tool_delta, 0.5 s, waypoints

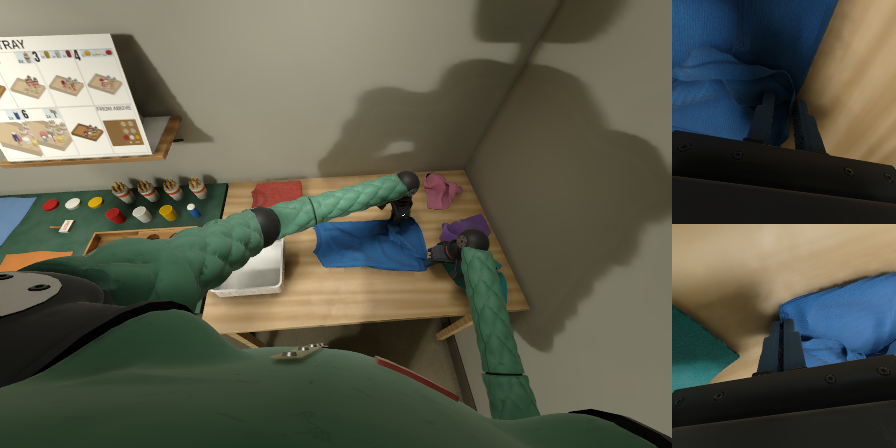R 335 877 403, -34 93 12, -94 -34 -8, 2. L 233 865 593, 0 100 0, -16 0 99, 22. Base. Camera 1678, 0 84 55, 100 0 0

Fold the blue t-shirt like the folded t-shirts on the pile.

R500500500500500500498 L501500500501499500493 B500500500
